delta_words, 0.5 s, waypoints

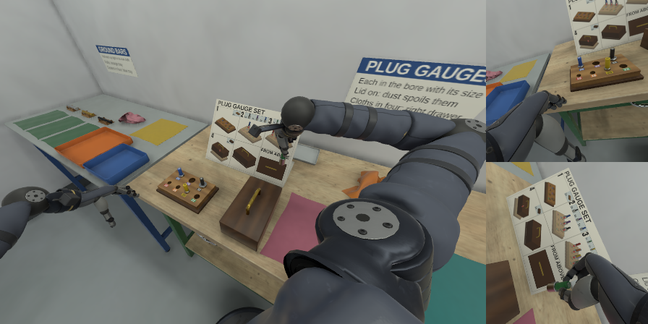R 144 352 452, 24 97 3, -11 0 99, 2, tips 15 35 123, 16 60 125, 7 45 63, -10 42 56, -22 42 51. L -424 508 325, 33 94 -3, -17 3 -98, 96, tips 15 12 123, 21 -106 124, 4 -106 125, -13 -107 122, -28 -104 102. Base. Head -41 41. Camera 1452, 0 66 75, 100 0 0

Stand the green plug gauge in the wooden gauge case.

R left 145 down 9 away 14 ccw 3 close 2t501512496i502489496m500500500r500500500l501500500 L right 0 tipaway 0 B500500500
